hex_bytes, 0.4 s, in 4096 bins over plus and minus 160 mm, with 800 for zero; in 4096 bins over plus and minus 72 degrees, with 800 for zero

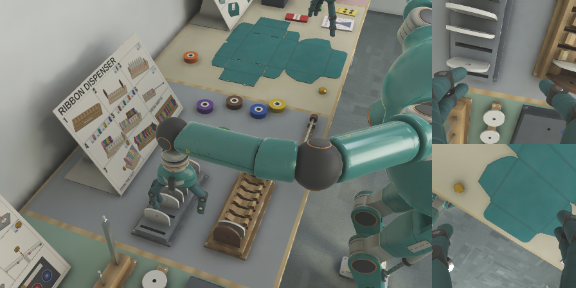R 367 767 1438, 0 100 0, -29 0 96, 126, tips 0 -75 146, 12 74 147, -12 74 147. L -95 857 698, -1 100 1, 97 1 -22, 91, tips 0 54 145, 12 -54 147, -12 -54 147. Base. Camera 1750, 0 68 73, 100 1 0

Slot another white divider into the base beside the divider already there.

8008008008008008000008008008008008008008008008007E752B7F77FC80480046D800800800800800800800800800800800800
